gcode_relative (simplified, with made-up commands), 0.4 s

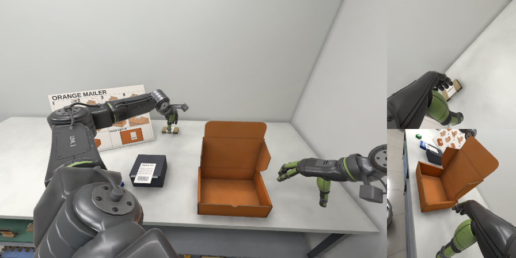R 519 65 917, -1 0 -100, -3 100 0, 96, tips 15 -14 122, 21 107 124, 4 108 124, -13 108 121, -28 105 101. L 440 647 889, -4 4 -100, -80 -60 1, 70, tips 15 -4 124, 21 -89 125, 4 -90 125, -13 -90 121, -27 -91 109. Base. Head 49 35. Camera 80 70 1353, 54 61 -58, 75 -66 0

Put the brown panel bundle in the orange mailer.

T1 G91 G1 X0.6 Y0.1 Z-0.3
T2 G91 G1 X46.5 Y53.2 Z-15.0 A1.4 B1.1 C5.8 S70.6
